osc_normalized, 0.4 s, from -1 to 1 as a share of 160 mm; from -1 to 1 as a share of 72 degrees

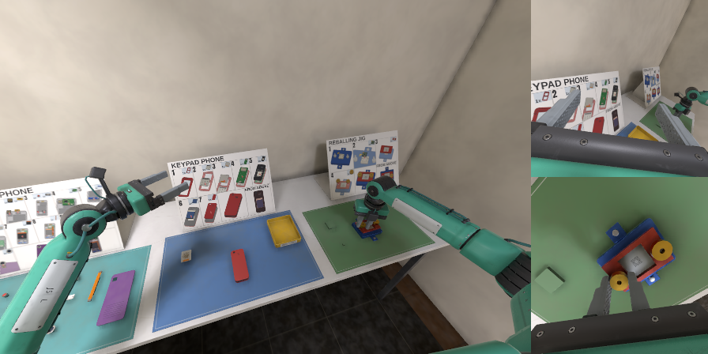R 580 -485 868, 0 -1 -100, -35 -94 1, 24. L 603 195 1167, 68 -73 -7, -72 -68 14, 110. Base. Camera 140 -13 1526, 77 -11 -63, -14 -99 0

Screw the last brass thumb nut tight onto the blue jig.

[0.012, -0.001, 0.000, 0.001, -0.005, -0.597, 0.61, 0.000, 0.000, 0.000, 0.000, 0.000, 0.000, -1.00, 0.000, 0.000, 0.000]
